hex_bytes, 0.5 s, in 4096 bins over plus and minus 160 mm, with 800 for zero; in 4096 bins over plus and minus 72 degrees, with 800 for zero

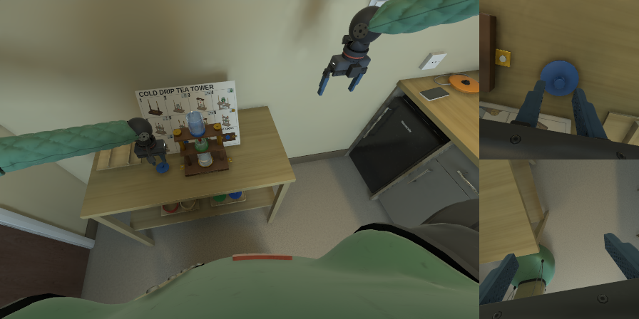R 349 468 609, 0 100 0, 98 0 19, 110. L -355 747 476, 1 100 0, -98 1 -19, 36. Base. Camera 807, 0 84 55, 100 0 0

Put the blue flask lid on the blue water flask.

8028048038008008000007EB80898A7F17FF7FFAD2800800800
